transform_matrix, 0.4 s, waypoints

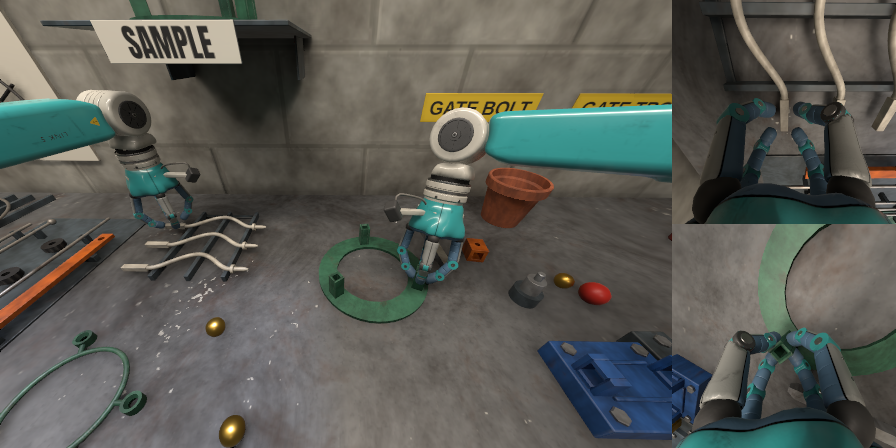R 418 -126 36, -34 13 -93, 86 -35 -36, 14, tips 0 -13 122, 13 0 123, 0 14 123, -12 0 123. L 547 388 38, -1 0 -100, -68 -73 0, 31, tips 0 23 123, 22 0 122, 0 -21 122, -22 0 122. Base. Head 3 37. Camera 163 4 330, 80 4 -60, 5 -100 0
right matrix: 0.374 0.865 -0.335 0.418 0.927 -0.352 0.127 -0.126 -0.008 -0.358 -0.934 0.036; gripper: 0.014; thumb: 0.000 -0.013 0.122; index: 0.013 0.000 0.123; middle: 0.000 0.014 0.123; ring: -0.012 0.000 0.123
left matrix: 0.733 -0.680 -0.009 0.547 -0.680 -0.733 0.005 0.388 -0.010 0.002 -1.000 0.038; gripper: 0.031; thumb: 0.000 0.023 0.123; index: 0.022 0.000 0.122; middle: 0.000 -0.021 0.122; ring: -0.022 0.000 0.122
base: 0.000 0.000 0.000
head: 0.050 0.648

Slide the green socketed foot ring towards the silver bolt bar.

right matrix: 0.374 0.860 -0.347 0.418 0.927 -0.349 0.135 -0.126 -0.005 -0.373 -0.928 0.038; gripper: 0.022; thumb: 0.000 -0.018 0.122; index: 0.017 0.000 0.122; middle: 0.000 0.018 0.122; ring: -0.016 0.000 0.123
left matrix: 0.731 -0.682 -0.010 0.546 -0.682 -0.731 0.008 0.388 -0.013 0.001 -1.000 0.022; gripper: 0.034; thumb: 0.000 0.023 0.124; index: 0.024 0.000 0.123; middle: 0.000 -0.023 0.123; ring: -0.024 0.000 0.123
